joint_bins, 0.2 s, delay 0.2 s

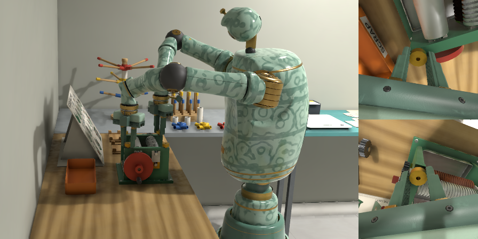R joints 123 32 -129 122 -103 69 -153, 396 -148 158, 0 0 -100, -59 81 0, 27. L joints 108 11 -113 80 128 -84 153, 522 37 158, 0 0 -100, -90 44 -1, 27. Torso joints 315. Base. Camera 503 1817 708, -9 -97 -25, -100 8 5

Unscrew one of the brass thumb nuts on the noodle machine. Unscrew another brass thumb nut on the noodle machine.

128 128 128 128 128 128 129 97 127 127 128 126 130 126 126 97 128 128 128 128
